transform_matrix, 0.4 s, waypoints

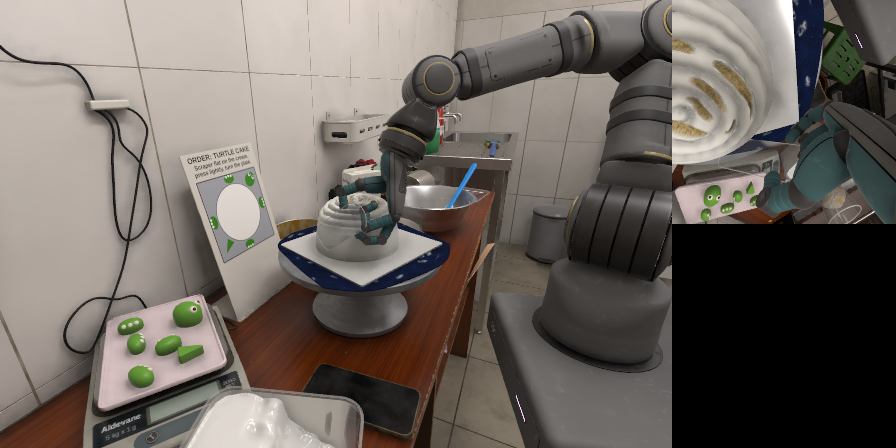R 408 8 1006, 86 15 -49, -50 36 -78, 24, tips 13 15 91, 14 64 92, 5 38 53. Base. Camera 324 469 1182, 20 -91 -35, -98 -20 -3
matrix: -0.059 -0.504 0.862 0.408 -0.921 0.361 0.148 0.008 -0.385 -0.785 -0.485 1.006; gripper: 0.024; thumb: 0.013 0.015 0.091; index: 0.014 0.064 0.092; middle: 0.005 0.038 0.053
base: 0.000 0.000 0.000

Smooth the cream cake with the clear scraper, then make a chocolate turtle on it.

matrix: -0.228 -0.613 0.757 0.381 -0.914 0.403 0.051 -0.032 -0.337 -0.680 -0.652 1.095; gripper: 0.008; thumb: 0.014 0.024 0.089; index: 0.015 0.056 0.090
base: 0.000 0.000 0.001
